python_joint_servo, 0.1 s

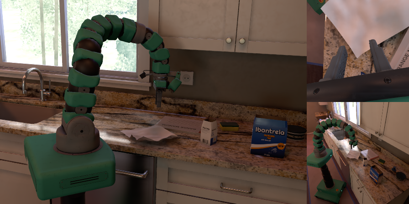R joints 4 5 -29 22 58 26 16, 475 195 197, -4 2 -100, 34 94 1, 40. Torso joints 422. Camera -260 -1191 619, 44 86 -26, 89 -45 3
arm.servo_j([0.072, 0.088, -0.498, 0.389, 1.014, 0.453, 0.282])
arm.gripper.move(0.040)
torso.move(0.422)

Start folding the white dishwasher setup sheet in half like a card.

arm.servo_j([0.007, 0.092, -0.482, 0.417, 1.022, 0.408, 0.118])
